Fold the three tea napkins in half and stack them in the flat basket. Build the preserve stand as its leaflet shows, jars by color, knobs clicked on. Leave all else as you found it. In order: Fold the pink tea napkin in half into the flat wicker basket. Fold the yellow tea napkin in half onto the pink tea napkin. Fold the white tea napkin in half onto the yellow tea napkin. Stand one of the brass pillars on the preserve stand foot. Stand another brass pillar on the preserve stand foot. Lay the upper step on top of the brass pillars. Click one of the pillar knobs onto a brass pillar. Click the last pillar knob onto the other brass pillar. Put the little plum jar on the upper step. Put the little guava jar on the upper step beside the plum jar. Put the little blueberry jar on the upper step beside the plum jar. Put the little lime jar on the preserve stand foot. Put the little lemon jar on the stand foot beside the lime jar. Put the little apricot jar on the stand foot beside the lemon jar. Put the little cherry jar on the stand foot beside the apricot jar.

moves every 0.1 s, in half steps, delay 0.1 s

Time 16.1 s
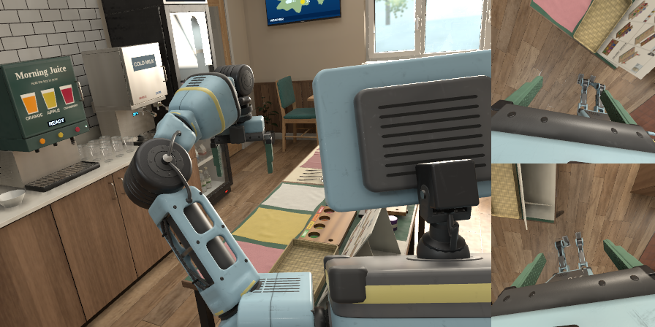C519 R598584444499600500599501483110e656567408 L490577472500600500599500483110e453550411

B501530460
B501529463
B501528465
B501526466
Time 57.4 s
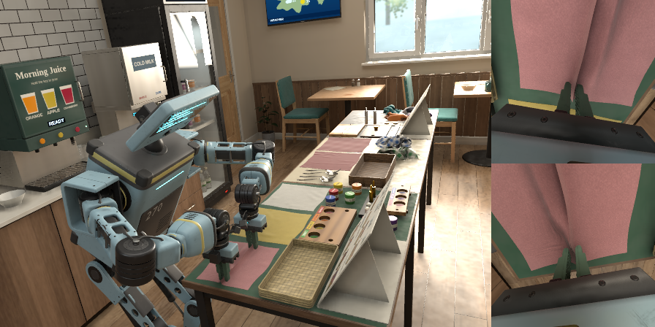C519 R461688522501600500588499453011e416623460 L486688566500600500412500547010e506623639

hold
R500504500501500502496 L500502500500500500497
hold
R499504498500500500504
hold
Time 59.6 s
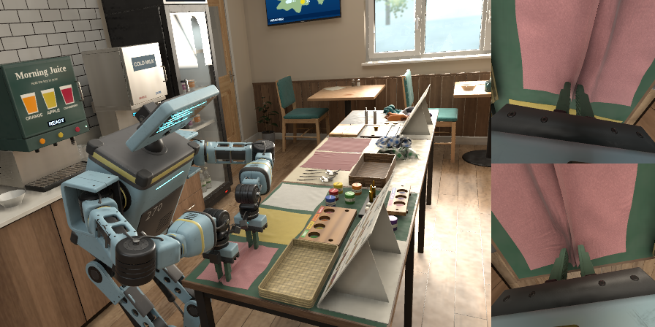C519 R461688522501600500588499453020e416623460 L487688565500600500412500547011e506623639

L507504497
R500504500500500500509 L507504497500500500505
L507504497
R502504499500500500510 L507504497500500500505
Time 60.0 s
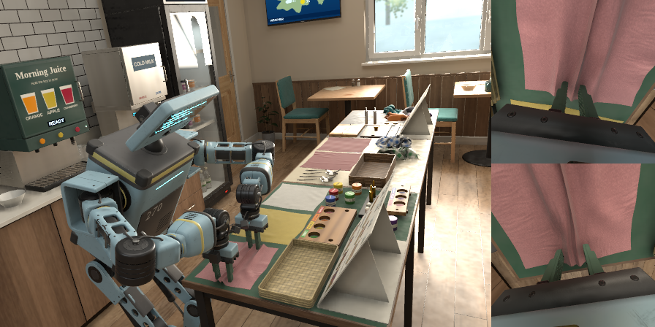C519 R461688522501600500589499454038e416623460 L487688565500600500412500547021e506623639

L509504496
R500504500501500502509 L509504496500500500505
L507504497
R500504500500502500509 L507504497500500500505
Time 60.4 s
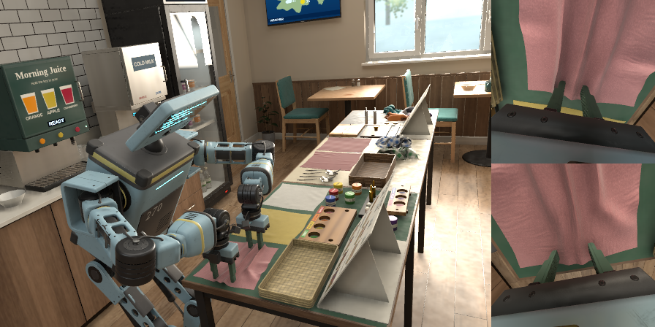C519 R461688522500600500589500454056e416623460 L488688564500600500412500547030e506623638

L507504497
R501504497500500500510 L507504497500500500505
L509504496
hold
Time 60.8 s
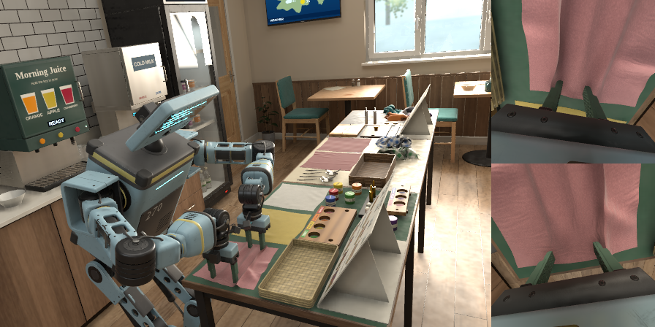C519 R461688522501600500588499453074e416623460 L489688564500600500412500547039e506623638

L505504497
hold
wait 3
R500492500 L504494498
R501484497501500502490 L502484499499500498517
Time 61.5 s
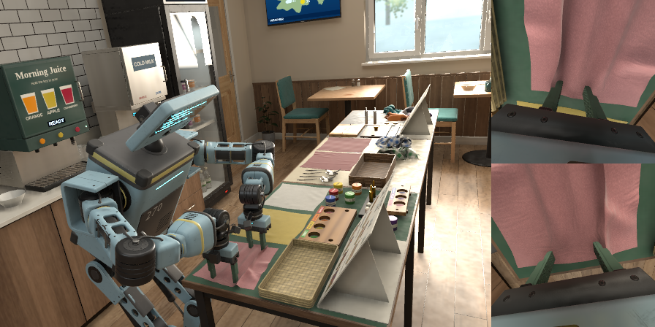C519 R461688522500600500588500453074e416623460 L490688564500600500412500547039e506623638

R508486494500500500482 L487484506
R514494491 L475494514
R511498495 L483500510
hold
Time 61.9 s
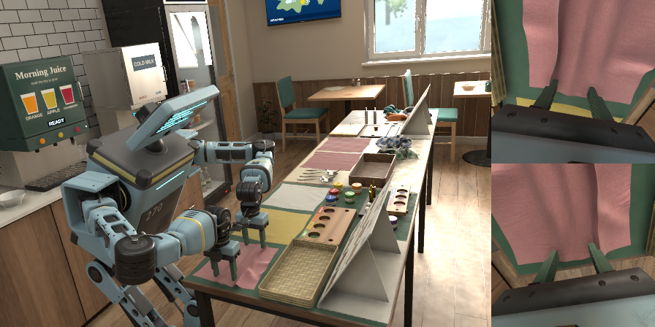C519 R463685521500600500588500453057e416622460 L487685565501600500412501547056e506622639

R500508500 L500506500
R500514500 L500512500
R500514500 L500514500
R500510500e503498501 L500512500
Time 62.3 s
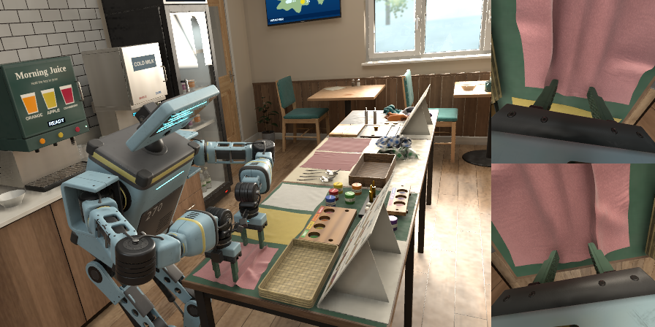C519 R463687521500600500588500453057e416623460 L487687565501600500412501547056e506623639

R500508500 L500508500e500496496
R500506500
L500506500
hold
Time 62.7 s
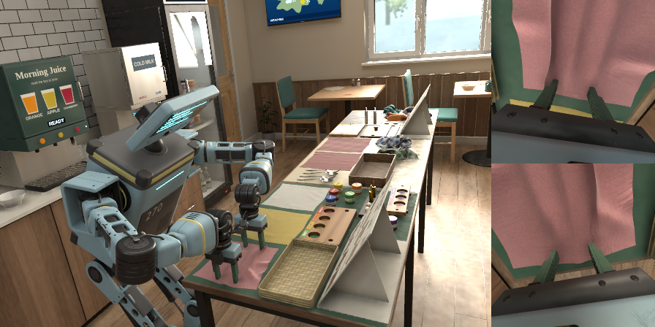C519 R463688521500600500588499453057e416623460 L487688565501600500412501547056e506622639

hold
R500506500501500502494 L500506500500500500495
hold
L500506500
hold
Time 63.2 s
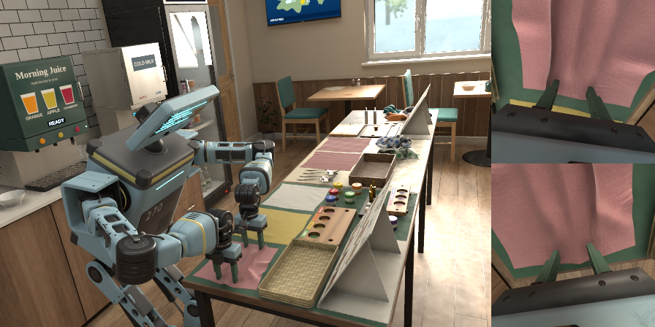C519 R463688520500600500588500453051e416623460 L487688565501600500412501547052e506622639

R498506501500500500497 L500506500500500500495
R498506501500500500497
hold
hold
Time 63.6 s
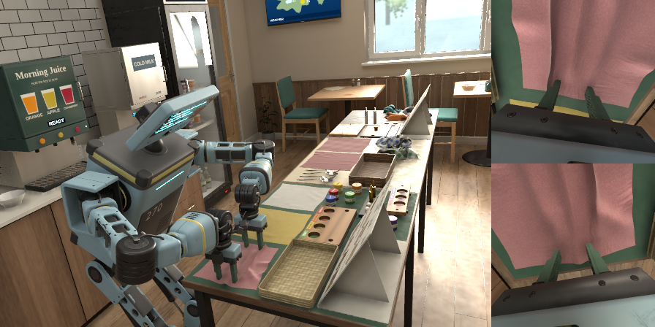C519 R463688521501600500588499453048e416623460 L487688565501600500412501547047e506622639

R498506501501500502495 L500506500500500500496
hold
hold
hold
R498506501500500500496 L500506500498500501495
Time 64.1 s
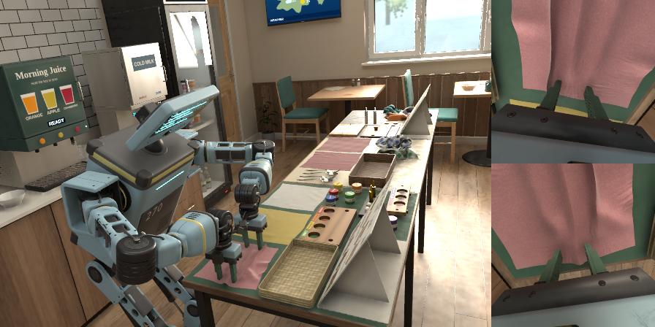C519 R463688521500600500588500453044e416623460 L487688565501600500412501547044e506622639

hold
R500506500
hold
R500506500501500502495 L502506499500500500496
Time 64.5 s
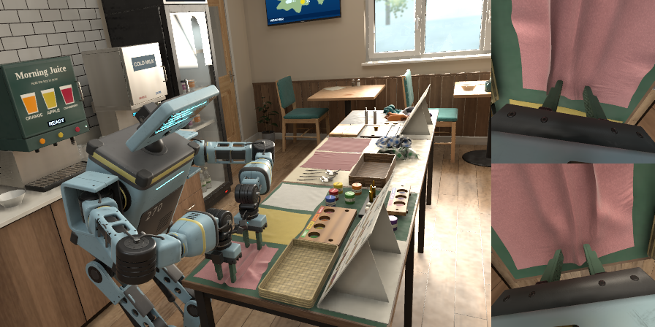C519 R463688521500600499588499453040e416623460 L486688565501600499412501547039e506622639

hold
hold
hold
R500506500500500500497 L500506500500500500495
hold
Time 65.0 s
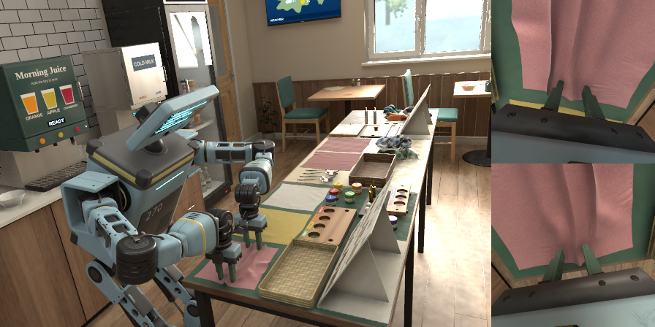C519 R463688521500600500588500453033e417623460 L487688565501600499412501547031e506622639

hold
hold
R500506500501500502495 L502506499500500500496
hold
hold
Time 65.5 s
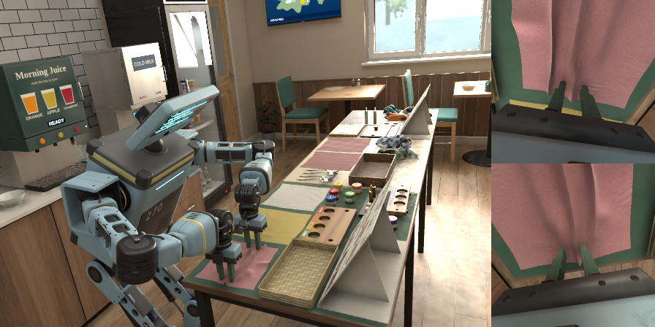C519 R463688521500600500588500453028e417623460 L487688565501600500412501547028e506622639

hold
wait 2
R498506501502500499494 L500506500500500500494
hold
hold
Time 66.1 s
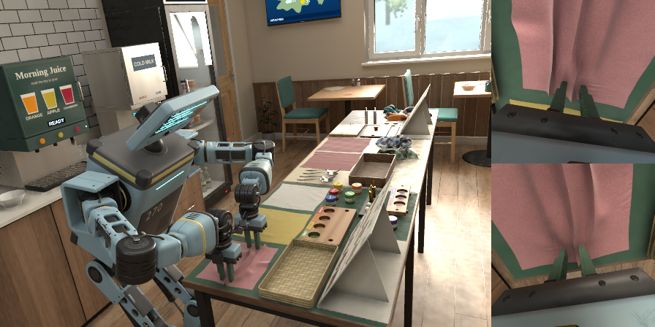C519 R463688521501600500588499453022e416623460 L486688565501600500412501547022e506622639

hold
R500506500501500502495 L502506499500500500494
hold
hold
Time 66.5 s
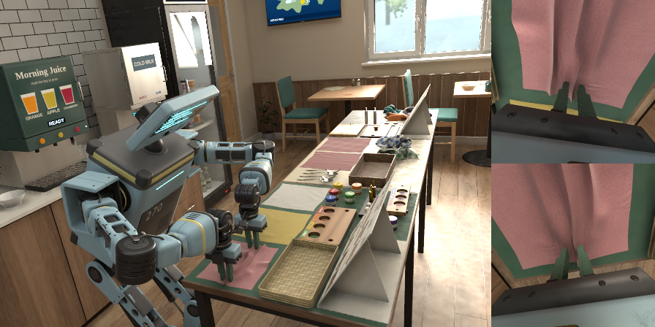C519 R463688521500600500588500453017e416623460 L487688565501600500412501547017e506622639

hold
R500506500500500500495 L501506502500500500495
hold
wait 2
R500506500500500500495 L500506500501498502496
